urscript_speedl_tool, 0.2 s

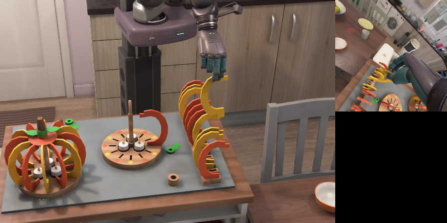R 152 748 1318, 1 100 -3, 22 -3 -97, 2, tips 15 40 125, 21 57 124, 4 58 127, -10 40 66, -22 39 59. Base. Camera 1076, 1 56 83, 100 -1 0

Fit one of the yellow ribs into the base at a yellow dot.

speedl(in_tool([-0.031, -0.055, -0.090, 0.00, -0.01, -0.67]), a=5)
rq_move(255)
set_thumb([0.000, 0.000, 0.000])
set_index([0.000, 0.000, 0.000])
set_middle([0.000, 0.000, 0.000])
set_ring([0.000, 0.000, 0.000])
set_little([0.000, 0.000, 0.000])
set_base([0.000, 0.000, 0.00])
